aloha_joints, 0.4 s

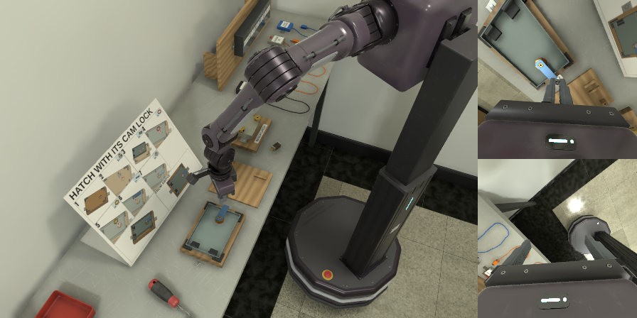R joints 96 80 -120 109 -66 -7 -153, 375 -398 1038, 0 0 -100, -100 0 0, 110. L joints 44 105 -107 99 -28 3 158, 152 575 944, 0 0 -100, 97 -26 0, 8. Torso joints 939. Base. Camera -464 971 2025, 51 -38 -78, -60 -80 1
[0.764, 1.838, -1.863, 1.721, -0.481, 0.057, 2.766, 0.07, 1.680, 1.401, -2.101, 1.895, -1.157, -0.114, -2.678, 1.00, 0.939, 0.000, 0.000, 0.000]

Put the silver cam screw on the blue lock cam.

[0.821, 1.865, -1.977, 1.641, -0.434, 0.130, 2.809, 0.00, 1.676, 1.398, -2.103, 1.891, -1.152, -0.115, -2.678, 1.00, 0.940, 0.000, 0.000, 0.000]
